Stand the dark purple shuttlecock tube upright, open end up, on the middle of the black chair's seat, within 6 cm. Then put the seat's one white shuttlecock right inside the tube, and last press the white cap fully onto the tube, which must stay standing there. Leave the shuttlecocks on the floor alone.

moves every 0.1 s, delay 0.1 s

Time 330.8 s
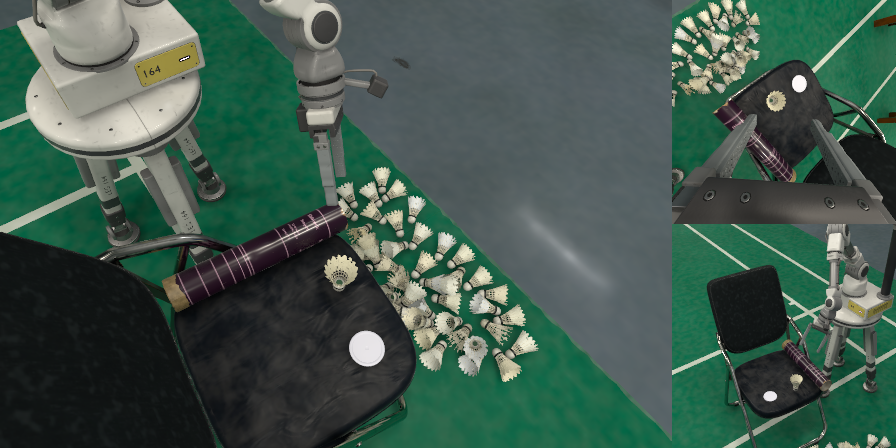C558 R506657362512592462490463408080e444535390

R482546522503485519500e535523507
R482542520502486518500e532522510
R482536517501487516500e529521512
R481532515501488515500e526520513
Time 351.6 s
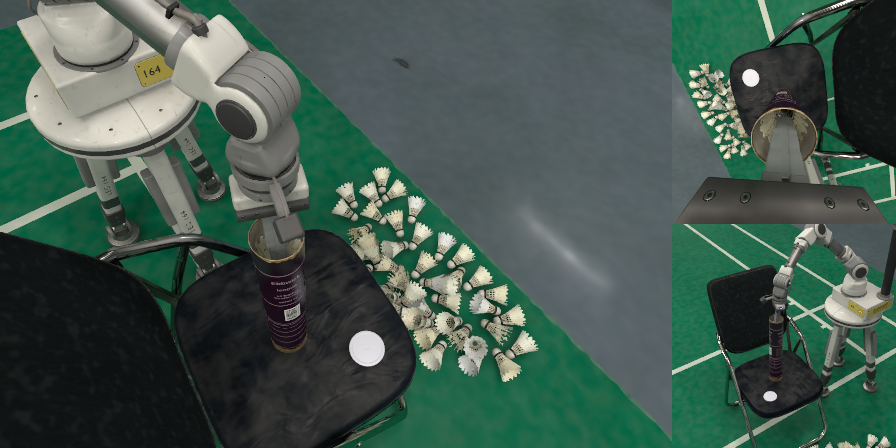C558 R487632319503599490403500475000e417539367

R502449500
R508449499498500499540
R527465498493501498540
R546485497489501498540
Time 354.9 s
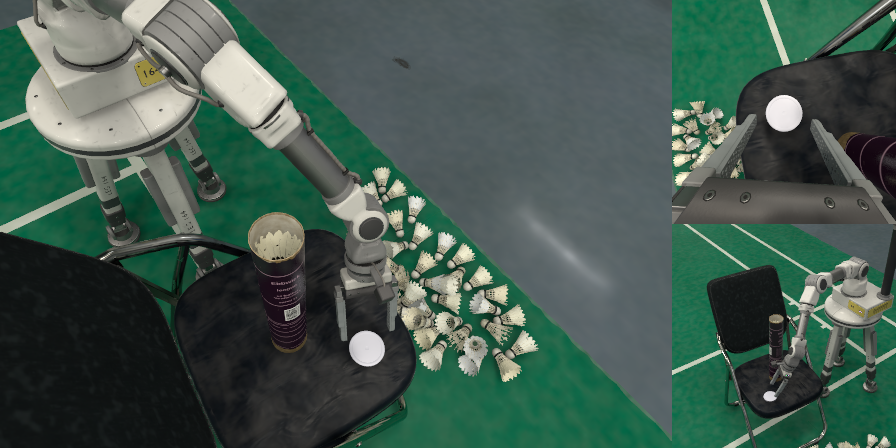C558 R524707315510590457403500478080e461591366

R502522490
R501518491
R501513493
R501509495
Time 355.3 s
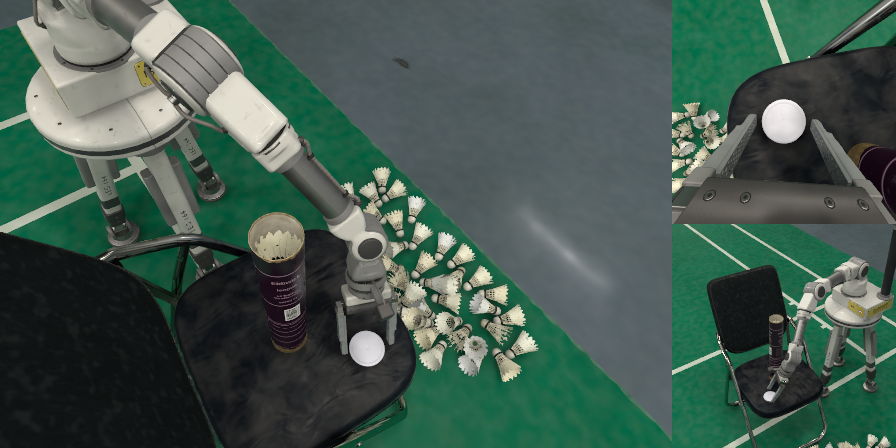C558 R525715312509590458402500478080e461600366

R501505498
hold
hold
R500500500500500500496
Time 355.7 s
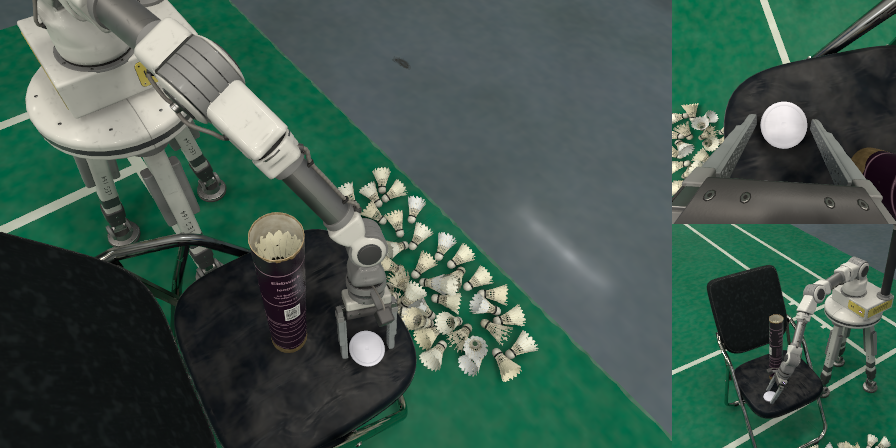C558 R525716311510590457403500478080e461602366

hold
R500500500500500500496
hold
R500500500500500500496
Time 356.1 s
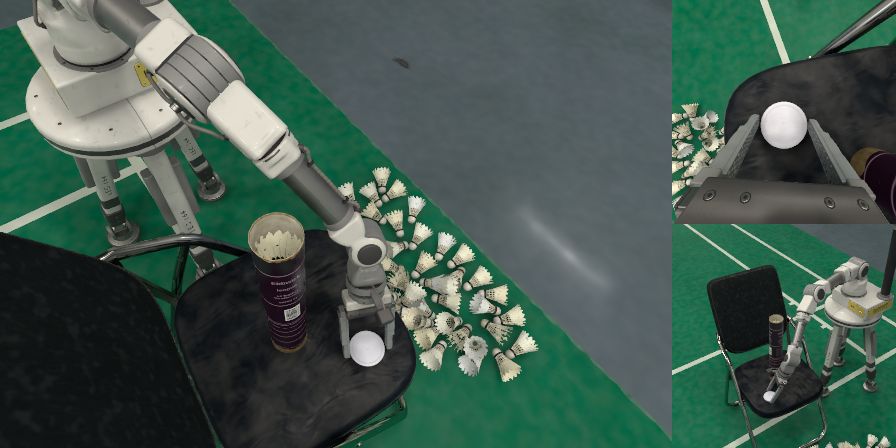C558 R525716311510590457402500478072e461602366

hold
R500500500500500500496
hold
R500500500500500500496
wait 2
R500494500500500500505
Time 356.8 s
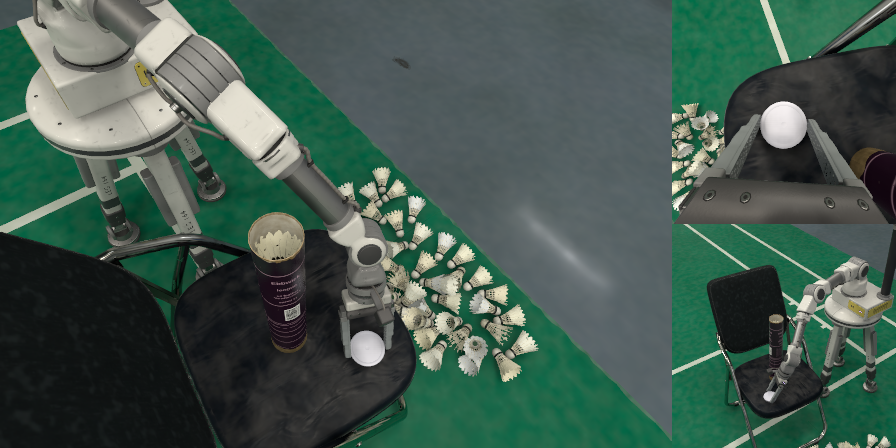C558 R525716311510590457402500478068e461602366

R500486500
R500472500
R500460500
R499450500
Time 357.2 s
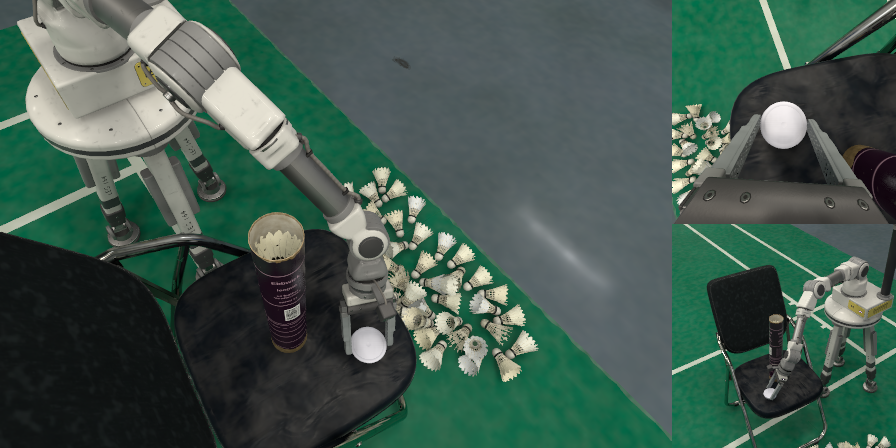C558 R526706311510590457403500478068e460593365

R497447500
R496444500
R497444501
R497444500
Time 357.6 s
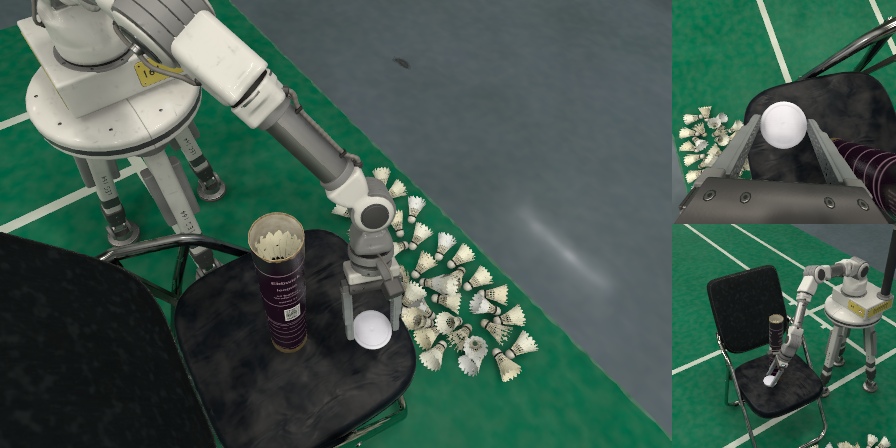C558 R524683311510590457403500478068e455575365

R497445501
R497444500
R497444500
R497444500
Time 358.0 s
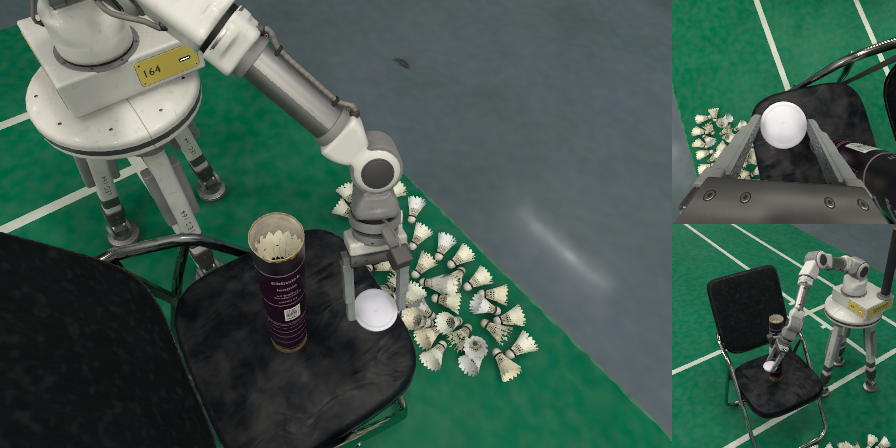C558 R523660312510590457402500478068e448561366

R495444501
R494444502
R492444503
R490446505
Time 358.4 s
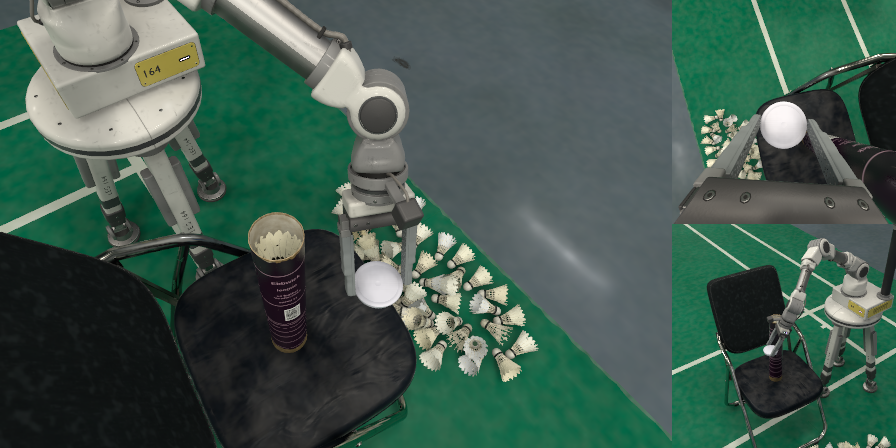C558 R521637312510590457403500478068e441549370

R486447507500501500500
R480450511
R472456515501502500500
R464469520
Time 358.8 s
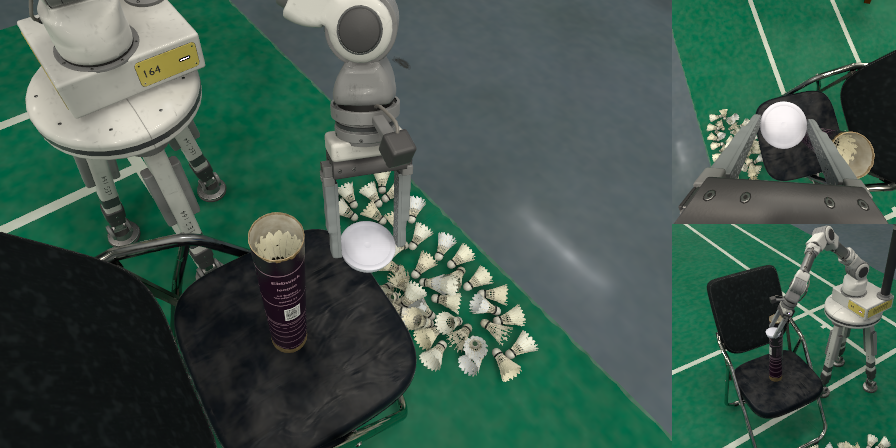C558 R512616316510590457402501479068e431536376

R458483525500502500500
R456494526500503501500
R461498524
R471501517501502501500
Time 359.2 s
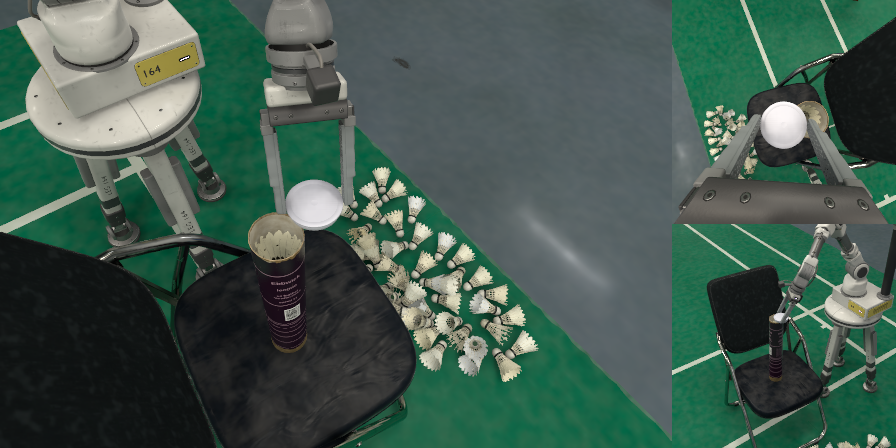C558 R495612326508590457402500482068e418524387

R482500511
R491500505
R497500501
hold
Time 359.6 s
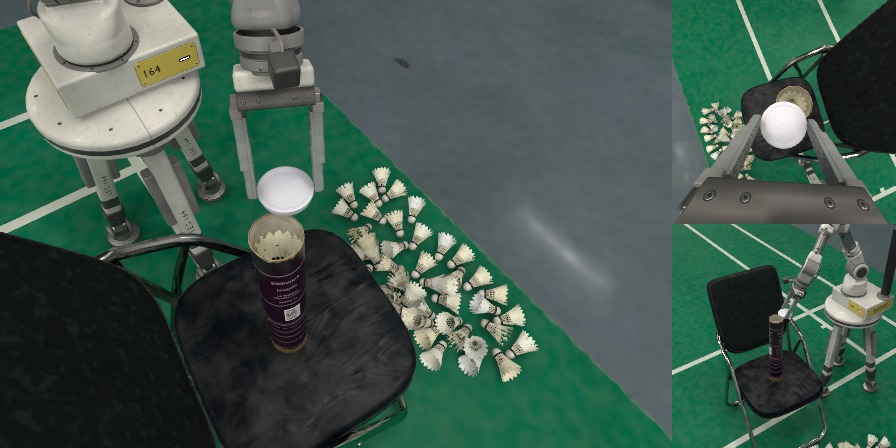C558 R490612329507590457401500483068e415521391

hold
hold
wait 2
R499501495500500500490
R497503488
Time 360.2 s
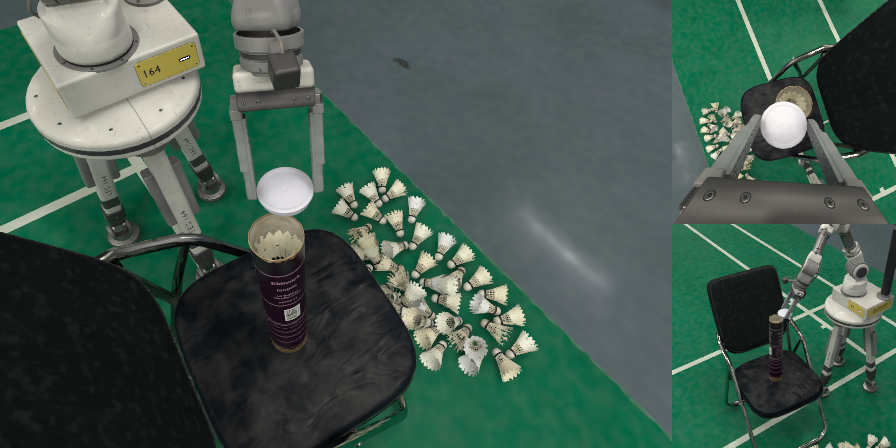C558 R490612328507590457401500483067e415522391

R494505480
R492507475
R494510479
R497512488
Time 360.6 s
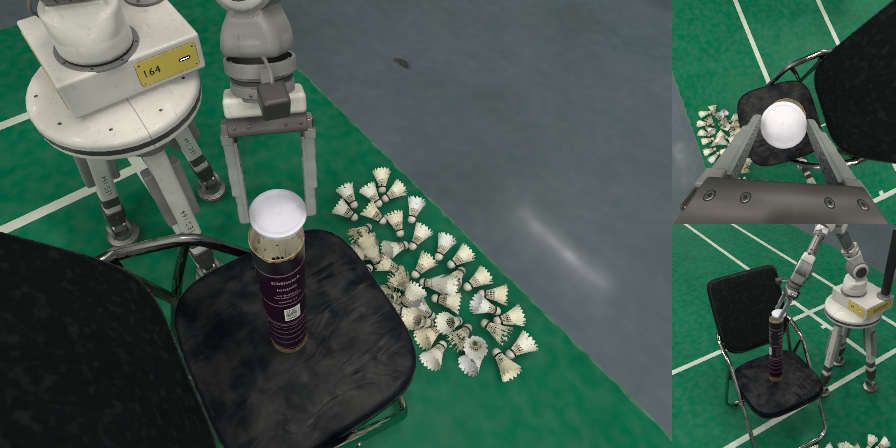C558 R488615319507590458401500483067e415524386

R499512495499500499500
R499510499
R500508500
R500506501
